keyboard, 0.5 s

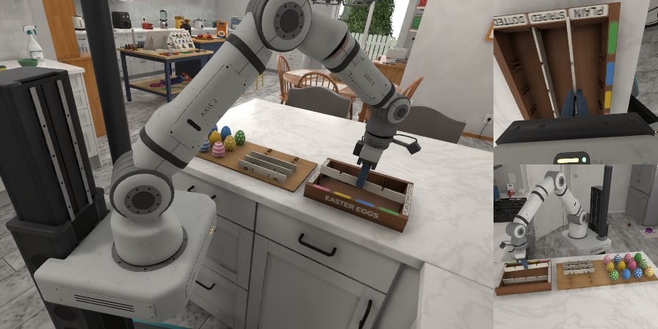R 353 408 673, -5 100 3, -53 0 -85, 3. Base. Camera 475, 3 48 87, 100 -6 0

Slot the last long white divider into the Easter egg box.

> a1 f19 k2 l2 x3
